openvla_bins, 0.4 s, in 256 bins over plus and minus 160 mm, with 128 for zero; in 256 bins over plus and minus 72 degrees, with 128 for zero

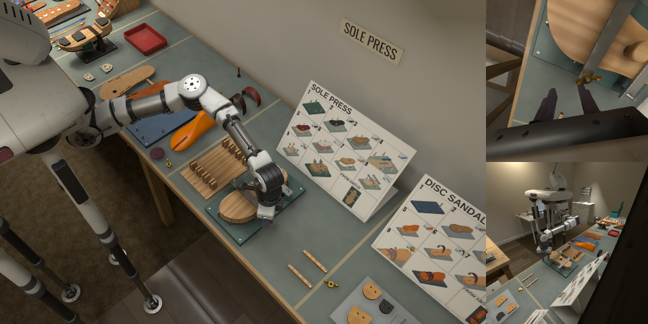R 74 173 1244, 2 59 81, 19 -80 57, 40. Base. Camera 2043, -1 -59 -80

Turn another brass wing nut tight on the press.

120 110 142 128 113 107 92 128 128 128
